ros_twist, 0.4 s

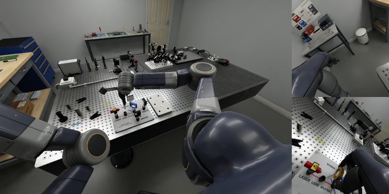R 565 -220 151, 1 -1 -100, 97 -25 1, 20, tips 15 22 124, 15 68 125, 6 45 63, -10 42 56, -22 41 51. L 425 255 334, 5 -6 -100, -11 -99 5, 96, tips 15 12 123, 21 -106 124, 4 -106 125, -13 -107 122, -28 -104 102. Base. Head -36 42. Camera 102 -51 608, 60 -44 -67, -59 -80 0

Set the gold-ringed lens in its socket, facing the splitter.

right_twist: {linear: {x: 0.004, y: 0.010, z: -0.068}, angular: {x: -0.01, y: 0.01, z: 0.04}}
right_gripper: {position: 0.004}
right_thumb: {thumb_x: 0.000, thumb_y: 0.000, thumb_z: 0.000}
right_index: {index_x: 0.000, index_y: 0.000, index_z: 0.000}
right_middle: {middle_x: 0.000, middle_y: 0.000, middle_z: 0.000}
right_ring: {ring_x: 0.000, ring_y: 0.000, ring_z: 0.000}
right_little: {little_x: 0.000, little_y: 0.000, little_z: 0.000}
left_twist: {linear: {x: 0.000, y: 0.000, z: 0.000}, angular: {x: 0.00, y: 0.00, z: 0.00}}
left_gripper: {position: 0.096}
left_thumb: {thumb_x: 0.000, thumb_y: 0.000, thumb_z: 0.000}
left_index: {index_x: 0.000, index_y: 0.000, index_z: 0.000}
left_middle: {middle_x: 0.000, middle_y: 0.000, middle_z: 0.000}
left_ring: {ring_x: 0.000, ring_y: 0.000, ring_z: 0.000}
left_little: {little_x: 0.000, little_y: 0.000, little_z: 0.000}
cmd_vel: {linear: {x: 0.000, y: 0.000}, angular: {z: 0.000}}
head: {pan: 0.00, tilt: 0.00}
